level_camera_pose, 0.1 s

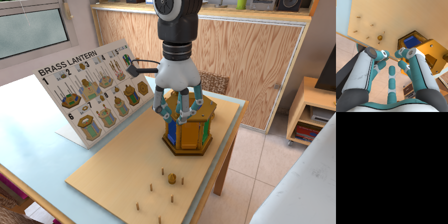R 18 283 391, 0 100 0, 81 0 58, 32, tips 0 -24 147, 23 -7 146, 14 19 147, -14 20 146, -23 -7 147. Camera 488, -1 58 82, 100 1 0
R504571348500600500581500558032t500500500i500500500m500500500r500500500l500500500

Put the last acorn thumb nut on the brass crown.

R504575344500600500553500585032t500501500l501499500
